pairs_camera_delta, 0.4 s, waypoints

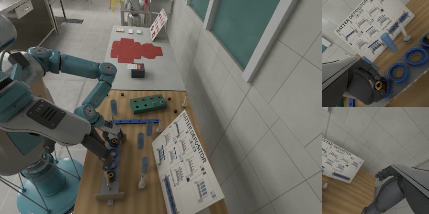R -161 92 335, -11 72 69, 98 19 -4, 96, tips 15 -12 123, 21 106 124, 4 106 125. L -243 173 889, -9 71 69, -99 1 -14, 24, tips 15 -26 124, 24 -64 125, 7 -65 126. Base. Camera 856, 11 -72 -69

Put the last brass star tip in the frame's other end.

R: position x=+0 y=+0 z=+0 | L: position x=+9 y=-28 z=-23 grip=+5 thumb thumb_x=+0 thumb_y=+1 thumb_z=+1 index index_x=+0 index_y=-6 index_z=+0 middle middle_x=+0 middle_y=-5 middle_z=+0
